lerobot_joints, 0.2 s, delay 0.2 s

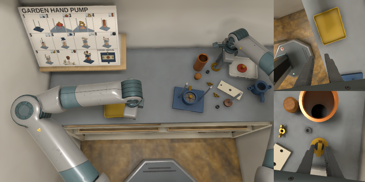R joints 93 31 -111 59 -77 75 -54, 767 -320 840, 0 0 -100, 98 -18 0, 28. L joints 103 44 -88 130 105 -93 -14, 451 179 1009, 0 0 -100, 98 -18 0, 31. Torso joints 653. Base. Camera 208 165 1916, 35 -1 -94, -2 -100 0
{"right_j1.pos": 93.4, "right_j2.pos": 30.7, "right_j3.pos": -110.9, "right_j4.pos": 58.5, "right_j5.pos": -77.4, "right_j6.pos": 75.3, "right_j7.pos": -54.0, "right_grip.pos": 22, "left_j1.pos": 103.2, "left_j2.pos": 43.7, "left_j3.pos": -87.6, "left_j4.pos": 129.6, "left_j5.pos": 104.5, "left_j6.pos": -92.8, "left_j7.pos": -14.0, "left_grip.pos": 24, "t1.pos": 653.1, "forward.pos": 0.0, "left.pos": 0.0, "turn_left.pos": 0.0}

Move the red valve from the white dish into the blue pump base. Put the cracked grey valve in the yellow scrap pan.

{"right_j1.pos": 94.7, "right_j2.pos": 31.6, "right_j3.pos": -110.6, "right_j4.pos": 59.0, "right_j5.pos": -77.1, "right_j6.pos": 76.7, "right_j7.pos": -54.5, "right_grip.pos": 22, "left_j1.pos": 101.6, "left_j2.pos": 35.0, "left_j3.pos": -88.4, "left_j4.pos": 126.0, "left_j5.pos": 102.4, "left_j6.pos": -91.3, "left_j7.pos": -9.2, "left_grip.pos": 24, "t1.pos": 653.2, "forward.pos": 0.0, "left.pos": 0.0, "turn_left.pos": 0.0}
